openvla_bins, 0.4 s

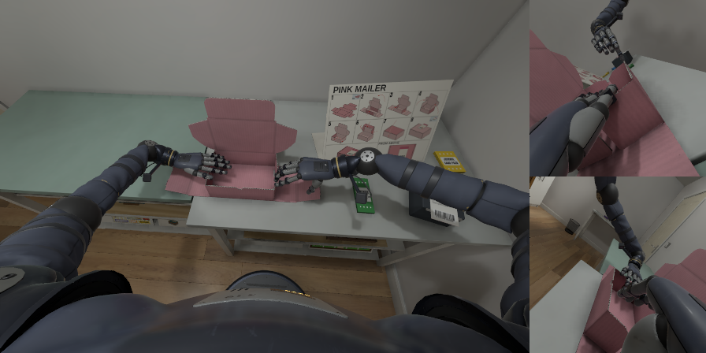R 92 33 632, -42 46 78, -90 -28 -32, 96, tips 15 -12 122, 21 104 125, 4 106 126, -13 107 122, -28 103 103. L -210 9 760, 47 55 69, -88 23 41, 28, tips 54 -104 75, 26 -141 100, 4 -153 102, -17 -145 97, -40 -122 86. Base. Head 4 58. Camera 1459, 0 -53 -85

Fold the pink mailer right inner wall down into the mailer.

174 100 166 127 153 112 255 128 128 128 128 128 128 128 128 128 128 128 128 128 128 128 128 128 128 128 128 128 87 126 127 128 128 128 128 128 128 128 128 128 128 128 128 128 128 128 128 128 128
